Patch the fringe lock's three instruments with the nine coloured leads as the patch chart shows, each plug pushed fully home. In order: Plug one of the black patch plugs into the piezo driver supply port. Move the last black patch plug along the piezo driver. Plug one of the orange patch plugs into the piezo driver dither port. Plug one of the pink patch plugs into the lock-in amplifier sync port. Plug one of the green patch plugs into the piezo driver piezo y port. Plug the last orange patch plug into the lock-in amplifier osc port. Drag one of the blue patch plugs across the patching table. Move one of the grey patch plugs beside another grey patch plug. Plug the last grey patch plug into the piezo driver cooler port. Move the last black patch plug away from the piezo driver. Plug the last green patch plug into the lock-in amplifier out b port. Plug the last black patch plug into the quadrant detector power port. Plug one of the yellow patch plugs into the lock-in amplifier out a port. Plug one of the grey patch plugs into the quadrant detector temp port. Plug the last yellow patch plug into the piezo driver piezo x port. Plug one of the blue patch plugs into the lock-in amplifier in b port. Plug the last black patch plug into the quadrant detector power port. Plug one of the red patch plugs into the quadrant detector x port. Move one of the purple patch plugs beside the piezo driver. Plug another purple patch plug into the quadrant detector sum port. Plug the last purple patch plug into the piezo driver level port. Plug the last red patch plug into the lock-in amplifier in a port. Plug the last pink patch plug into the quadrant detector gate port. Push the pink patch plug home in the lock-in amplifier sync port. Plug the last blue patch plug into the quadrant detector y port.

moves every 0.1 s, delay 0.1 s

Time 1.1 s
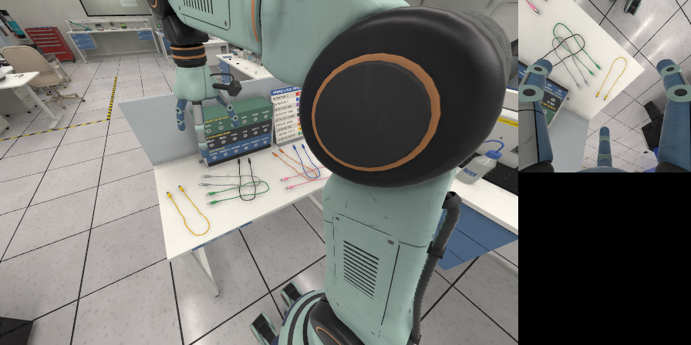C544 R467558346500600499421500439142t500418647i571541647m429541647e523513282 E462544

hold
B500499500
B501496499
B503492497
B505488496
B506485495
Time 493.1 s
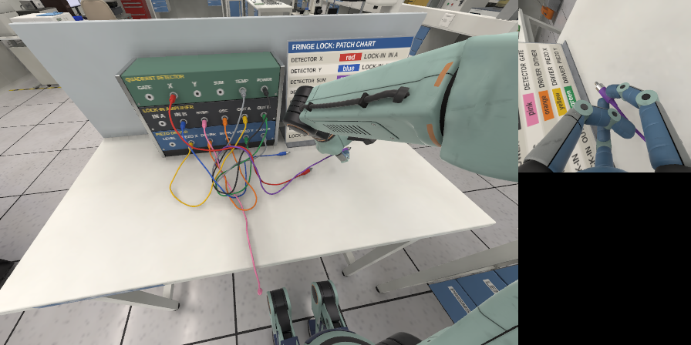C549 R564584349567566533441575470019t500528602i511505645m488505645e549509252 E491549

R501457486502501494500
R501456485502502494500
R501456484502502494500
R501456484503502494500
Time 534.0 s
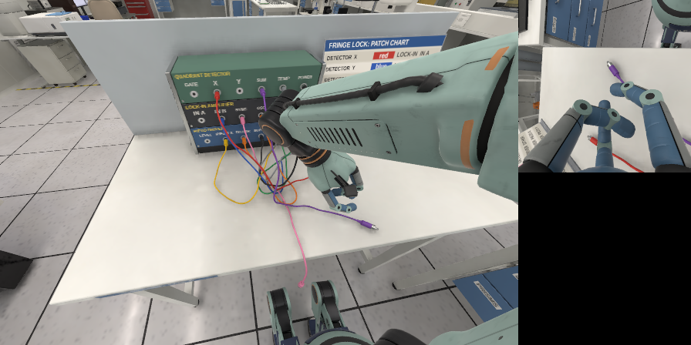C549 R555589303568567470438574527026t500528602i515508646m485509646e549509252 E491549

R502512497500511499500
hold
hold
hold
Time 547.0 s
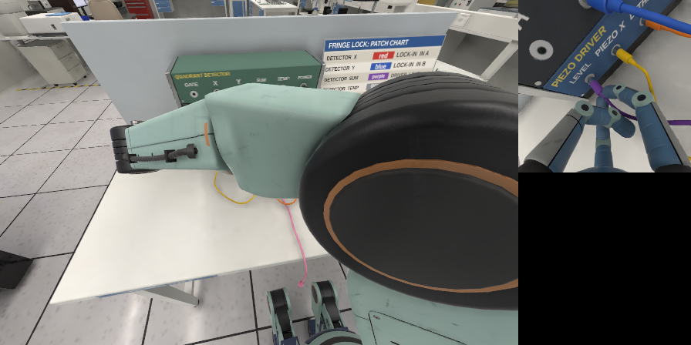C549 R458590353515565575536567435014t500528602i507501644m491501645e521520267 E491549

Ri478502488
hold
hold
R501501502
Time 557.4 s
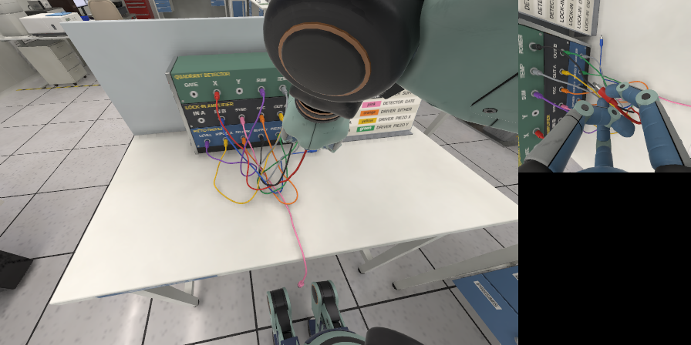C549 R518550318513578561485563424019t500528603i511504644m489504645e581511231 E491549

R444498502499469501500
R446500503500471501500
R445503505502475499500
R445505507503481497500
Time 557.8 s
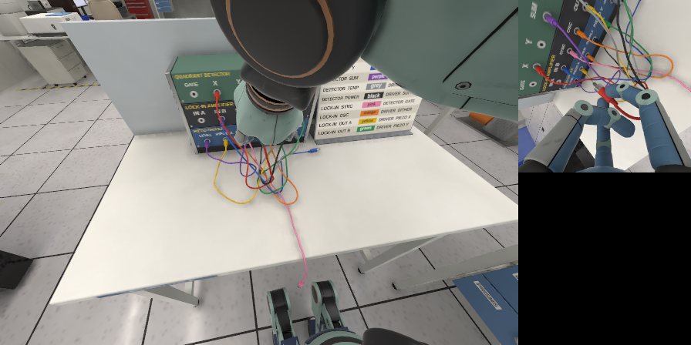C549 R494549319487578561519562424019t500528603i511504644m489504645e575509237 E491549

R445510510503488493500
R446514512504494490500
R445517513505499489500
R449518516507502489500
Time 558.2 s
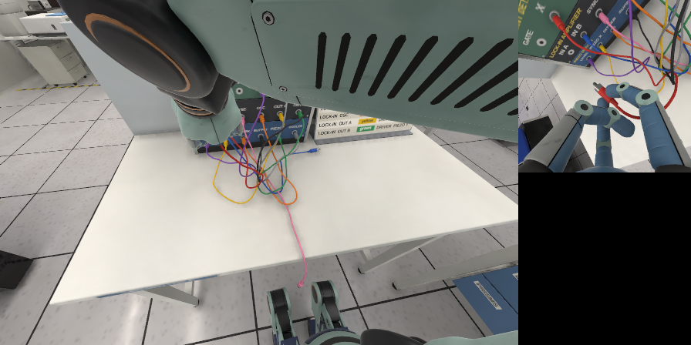C549 R471554324487577562537562431018t500528603i511504644m489504645e555509250 E491549

R458522524507506491500
R469525533506510494500
R486525541504511497500
R499522543502511499500
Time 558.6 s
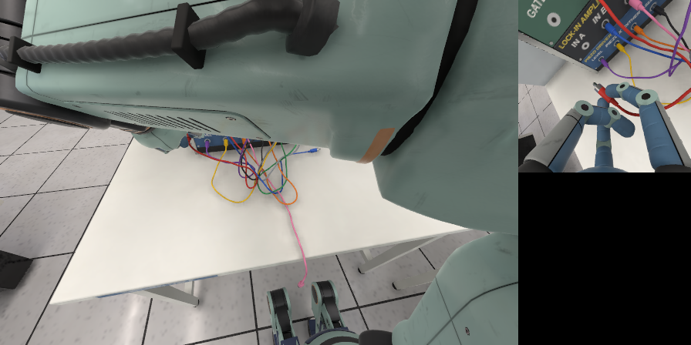C549 R455564335504573569538562432019t500528603i511504644m489504645e531514259 E491549

R506516537501508500500
R505511527500505500500
R504505514
hold
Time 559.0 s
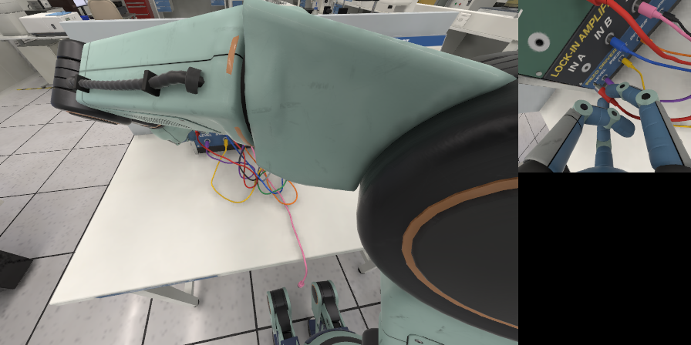C549 R457570350512573568531562428019t500528603i511504644m489504645e525517264 E491549

hold
hold
R499500505500502500500
R499501510499504500500
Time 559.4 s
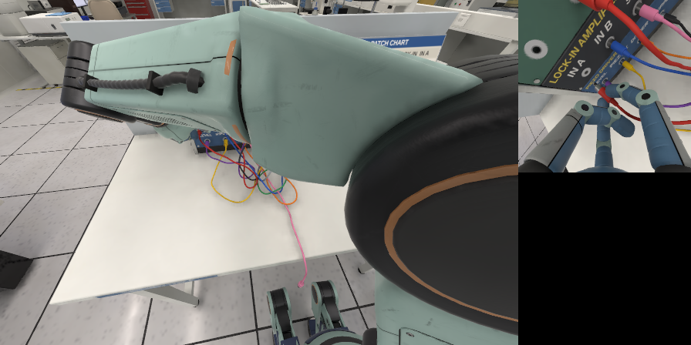C549 R457570350512572568531563428019t500528603i511504644m489504645e525518265 E491549

R499501512498504500500
R499500511498503500500
R499500507
R499500505
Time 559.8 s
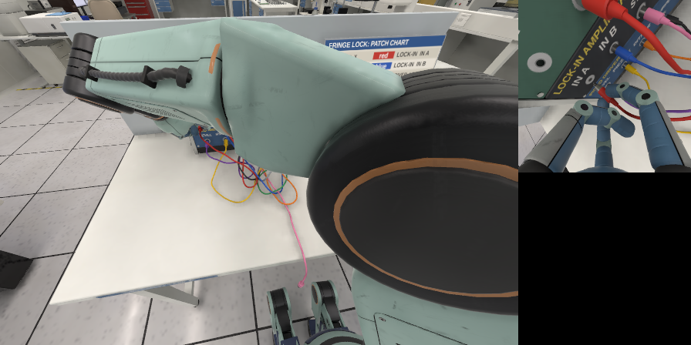C549 R457570355515574565527561425019t500528603i511504644m489504645e521520267 E491549

R499500504
R499500505
R500500505
R500500505
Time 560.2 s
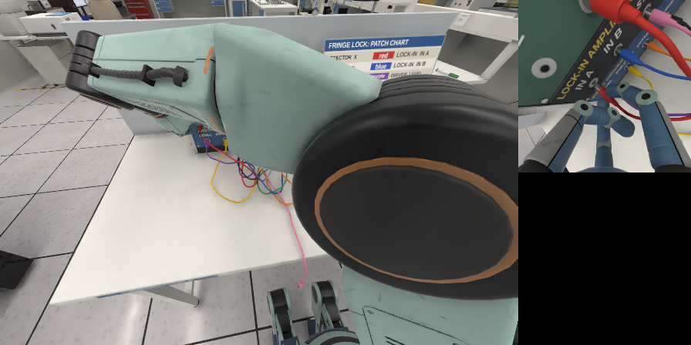C549 R456570356515574565527561425019t500528603i511504644m489505645e520521268 E491549

hold
hold
hold
Rt500500499i484492490m516491490
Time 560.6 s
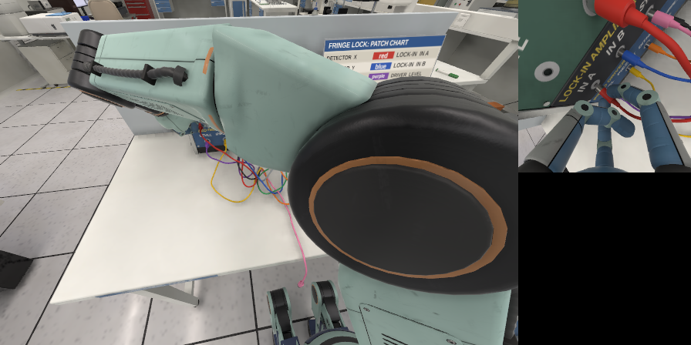C549 R456570357515574565527561425020t500528603i511506645m489506645e520521269 E491549

hold
hold
Ri484495491m516494491
hold
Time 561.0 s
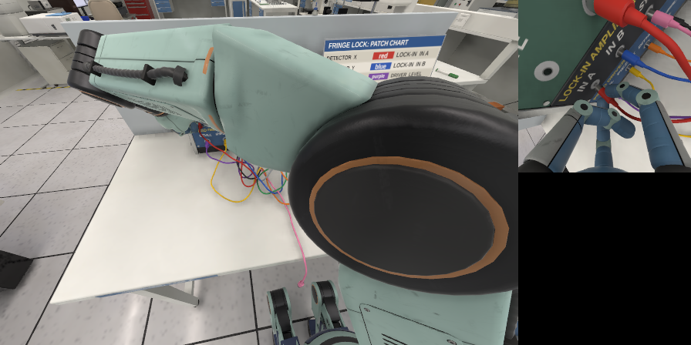C549 R456570357515574565527561425018t500528602i511503644m489503644e520521269 E491549

hold
Rt500500499
hold
hold
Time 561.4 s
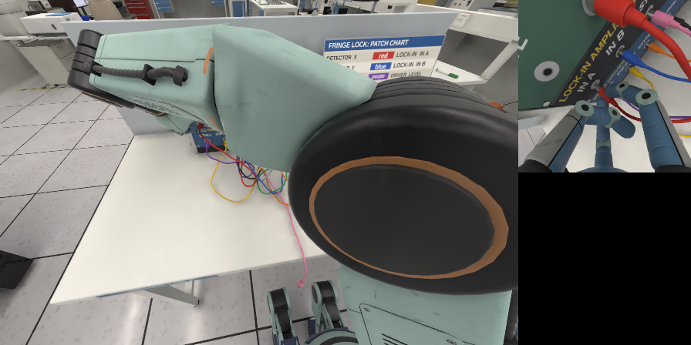C549 R456570357515574565527561425018t500528601i511503644m489503644e520521269 E491549

hold
hold
R500500505
R500500507
R500500508
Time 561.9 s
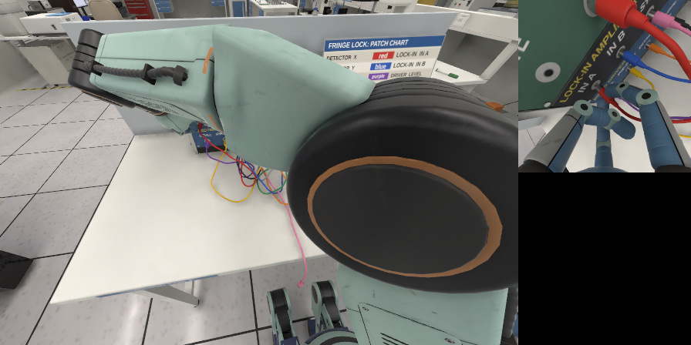C549 R456570358516574565527560425018t500528601i511503644m489504644e519522269 E491549

R499501508
R499502508
R499502508
hold
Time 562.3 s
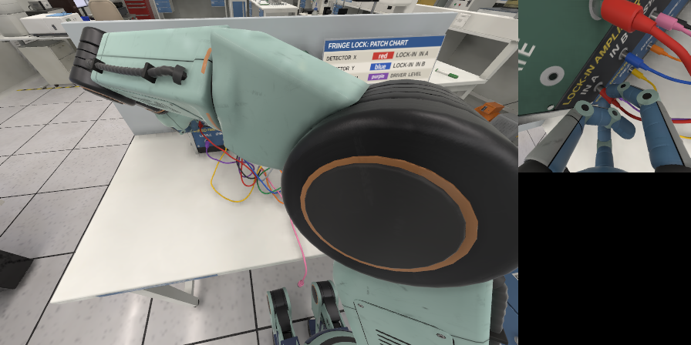C549 R456570359516574565527560425019t500528601i512504644m489505644e519522270 E491549

R500501505
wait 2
Ri508504499m492504499
Rt500500501
Rt500500502i508504499m492504499
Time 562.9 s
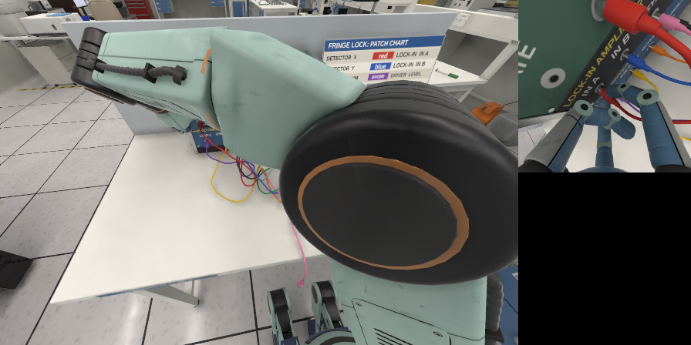C549 R456570360515574565527561425022t500528601i513506643m487507644e518523270 E491549

Ri507504500m492504500
Ri500501502m499501502
Rt500500498i496500503m503499503
Rt500500497i494499502m506498502
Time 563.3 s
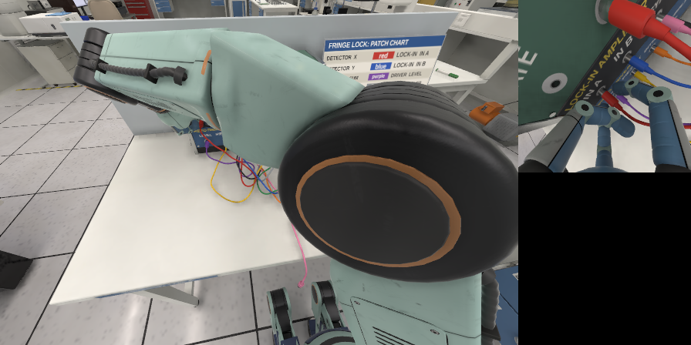C549 R456570360515574565527561425032t500528603i520509644m480511644e518523270 E491549

Ri496499502m504498502
Rt500500499
hold
Rt500500501
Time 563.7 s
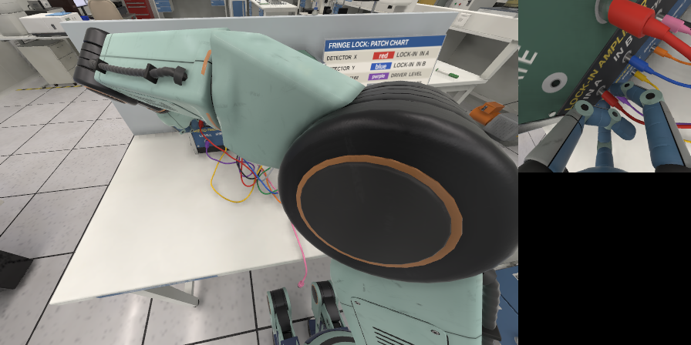C549 R456570360515574566527561425026t500528600i515508646m485509647e518523270 E491549

Rt500500502
R500499498t500500502
R499492491
R498483482t500500501
R498477469
R501475458499498501500
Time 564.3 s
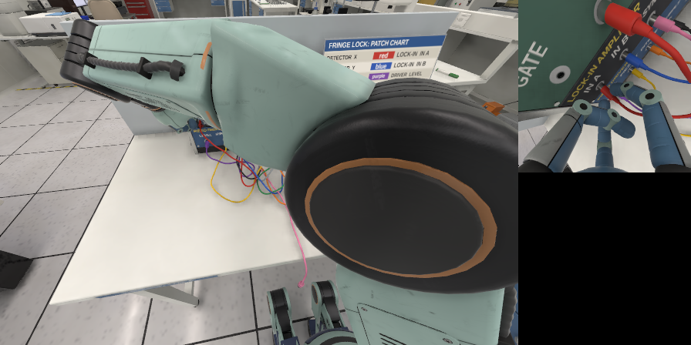C549 R456565354515574566527561425026t500528602i515508646m485508647e521520266 E491549

R510477453496493505500
R521479452494489510500
R530483453492487515500
R535488454491489517500
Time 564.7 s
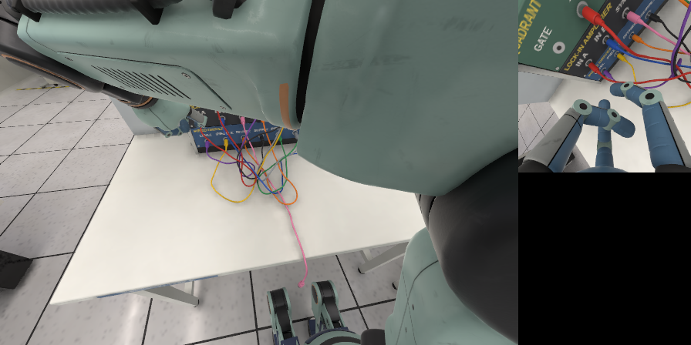C549 R461556334500578563529560426026t500528603i515508646m485508647e543510255 E491549

R537498458489502515500
R537507462486516511500
R534514466485526506500
R533517471486533502500
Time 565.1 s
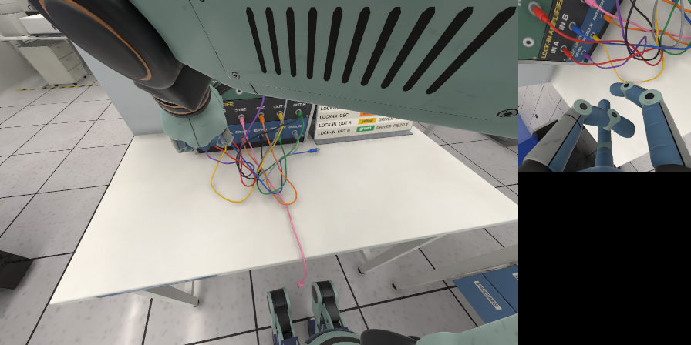C549 R476556316488585551510552415026t500528602i515508646m485508647e562508246 E491549

R532519473488536499500
R531520474491536498500
R530523476493537499500
R528525479494538500500
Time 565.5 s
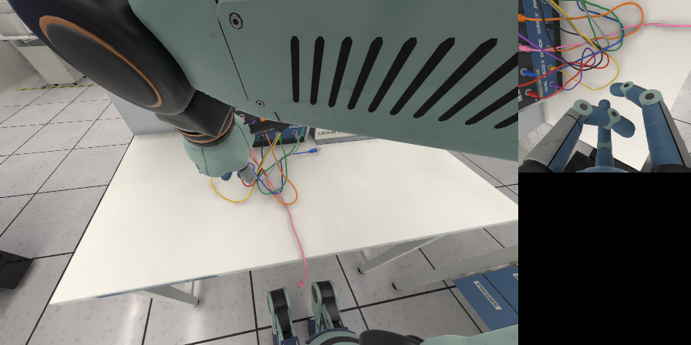C549 R492566303514592536459538417026t500528603i515508646m485508647e564508246 E491549

R527528482494538501500
R525530485495538502500
R524531487496538502500
R522532488497536502500
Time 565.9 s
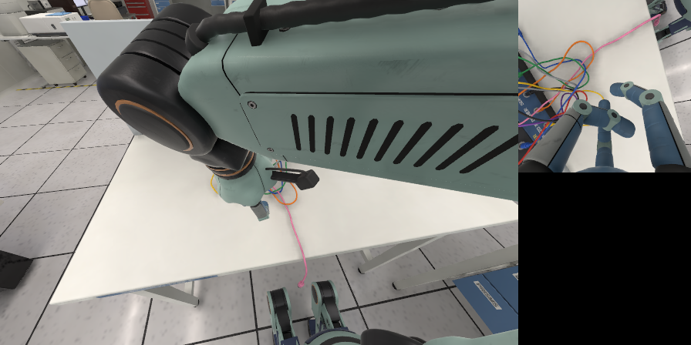C549 R502577296526594520423533445026t500528602i515508646m485508647e563508244 E491549

R519537489498532502500
R515539492498526501500
R510536495498517500500
R504526498499506500500
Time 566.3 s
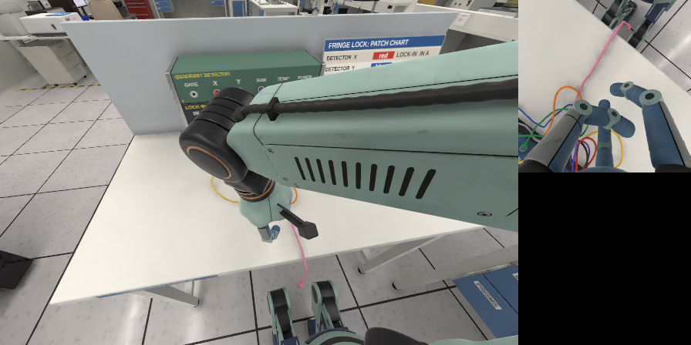C549 R510593292529595505406530483026t500528603i515508646m485508647e561508243 E491549

R501514500
R500504500
hold
hold
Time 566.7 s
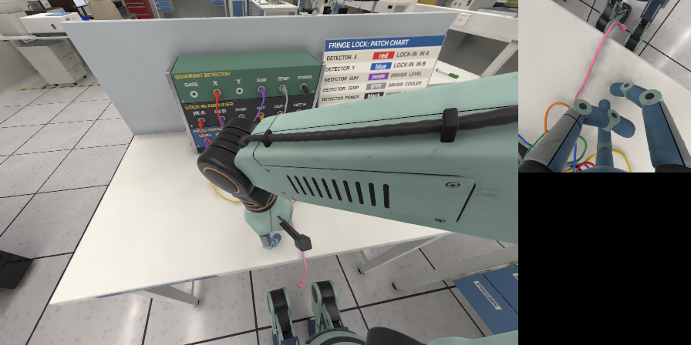C549 R511598291530595504406530486026t500528603i515508646m485508647e560508244 E491549

R500504501501500501500
R500508501
R500506501
hold
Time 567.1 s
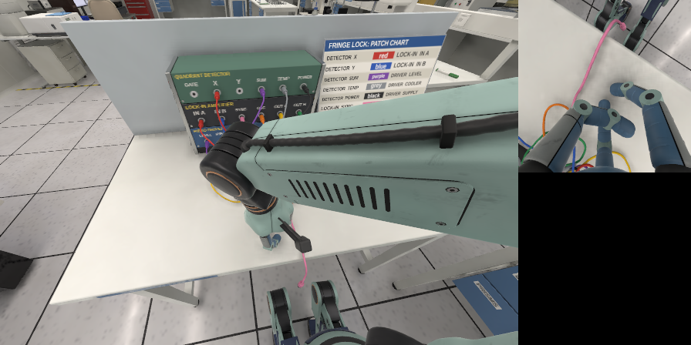C549 R511600292529596505405529486026t500528602i515508646m485508647e560508244 E491549

Rm500501500
Ri500501501
R501501500i499501501m500502500
R508501502i499502501
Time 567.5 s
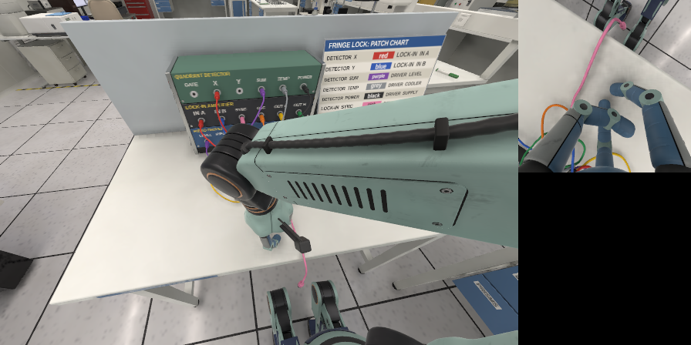C549 R511600292529596505405529486025t500528603i514508646m485509646e560508244 E491549

R515501503
R520501504500499500500i502502501m498501501
R522501504
R523501504
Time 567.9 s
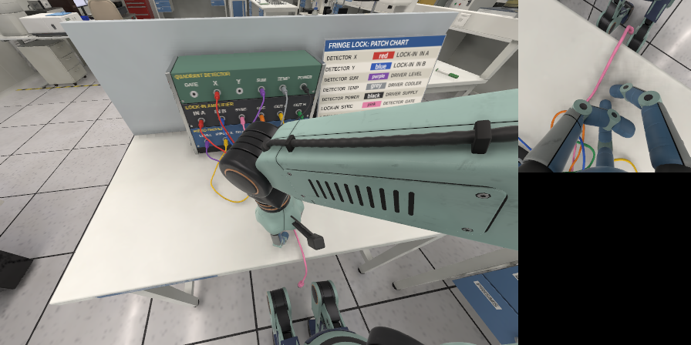C549 R518600293528596505405528485025t500528602i513510646m485510646e563507239 E491549

R522501504
R522501505500499499500
R522501504
R522501504500499499500
